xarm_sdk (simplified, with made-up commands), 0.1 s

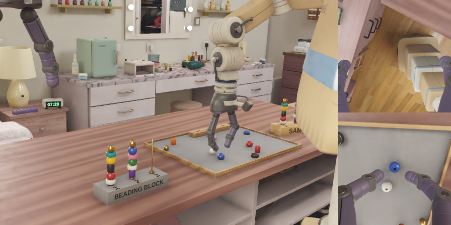R 324 -360 53, 0 0 -100, 47 88 0, 30, tips 0 -24 146, 0 23 147. L 454 280 307, 0 0 -100, 0 -100 0, 126, tips 0 75 146, 0 -74 147. Base. Camera 95 687 410, 34 -91 -25, -93 -36 4
right.set_servo_cartesian([324.5, -360.0, 52.7, -179.8, -0.2, 151.8])
right.set_gripper_position(201)
right.move_thumb(0.0, -23.5, 145.7)
right.move_index(0.0, 22.9, 146.7)
left.set_servo_cartesian([453.5, 280.1, 307.2, -179.9, 0.1, 0.0])
left.set_gripper_position(850)
left.move_thumb(0.0, 74.6, 146.0)
left.move_index(0.0, -74.0, 146.6)
base.move(0.0, 0.0, 0.0)

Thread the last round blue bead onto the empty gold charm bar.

right.set_servo_cartesian([325.0, -359.9, 49.2, -179.8, -0.2, 151.9])
right.move_thumb(0.0, -23.6, 145.7)
right.move_index(0.0, 22.2, 145.9)
left.set_servo_cartesian([453.4, 280.1, 307.3, -180.0, 0.1, 0.0])
